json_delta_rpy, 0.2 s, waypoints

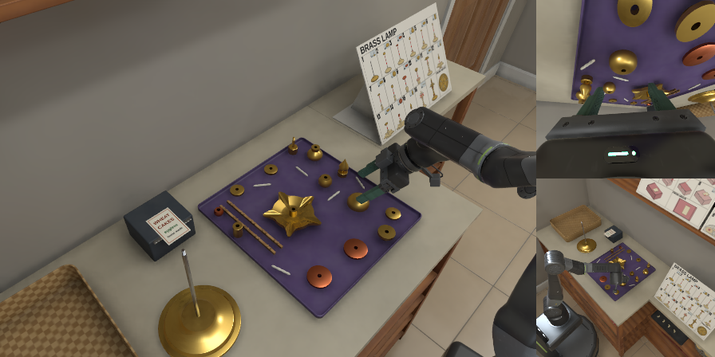R 519 -217 75, 55 29 -79, -46 89 0, 80. Base. Camera 265 489 835, 43 -54 -72, -78 -63 1

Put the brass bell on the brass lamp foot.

{"arm": {"position": {"x": -0.2, "y": 0.0, "z": -3.3}}}
